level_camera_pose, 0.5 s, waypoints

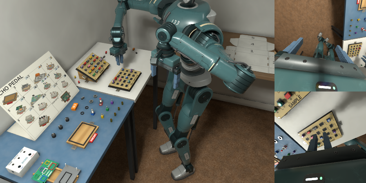R -149 853 1302, 0 100 -1, 65 1 76, 19. L 86 608 792, 0 100 0, -69 0 73, 110. Base. Camera 1817, -3 65 76, 100 4 0
R463713576500600499565501576019 L521652448500600500431500573110 B500500500

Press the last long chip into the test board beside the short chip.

R444718607499600500596501527019
